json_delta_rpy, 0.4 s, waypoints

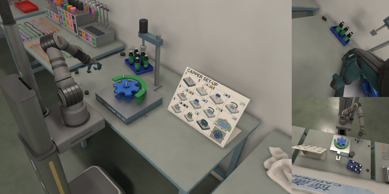R 396 320 136, -1 1 -100, 98 -17 -1, 32, tips 13 8 92, 13 70 92, 5 36 62. Base. Camera -339 -947 1082, 54 56 -63, 73 -69 1

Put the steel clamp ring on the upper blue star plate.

{"arm": {"position": {"x": -84.8, "y": 108.2, "z": -66.8}, "rotation": {"roll": -0.5, "pitch": -0.4, "yaw": 0.1}, "grip": 0.42, "thumb": {"thumb_x": 0.0, "thumb_y": -1.7, "thumb_z": 1.8}, "index": {"index_x": -0.1, "index_y": 1.2, "index_z": 1.2}, "middle": {"middle_x": 0.0, "middle_y": 0.0, "middle_z": 0.1}}, "base": {"forward": 0.0, "left": 0.1, "turn_left": 0.0}}
